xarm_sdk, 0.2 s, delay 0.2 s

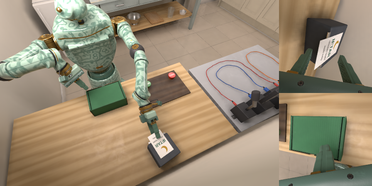R 545 -95 178, 28 34 -90, 30 -92 -25, 0. L 899 159 90, 84 -1 -54, 53 8 84, 60. Base. Camera 1039 37 752, -50 18 -84, 38 92 -3
right.set_servo_cartesian([544.8, -94.5, 177.7, -164.4, -21.0, 12.3])
right.set_gripper_position(0)
left.set_servo_cartesian([899.1, 158.6, 90.1, 122.5, 4.1, 92.1])
left.set_gripper_position(461)
base.move(0.0, 0.0, 0.0)

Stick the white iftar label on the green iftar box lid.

right.set_servo_cartesian([544.6, -94.3, 177.7, -164.4, -21.0, 12.3])
left.set_servo_cartesian([900.0, 159.0, 89.5, 122.3, 4.0, 92.1])
left.set_gripper_position(152)
base.move(0.0, -0.1, 0.0)
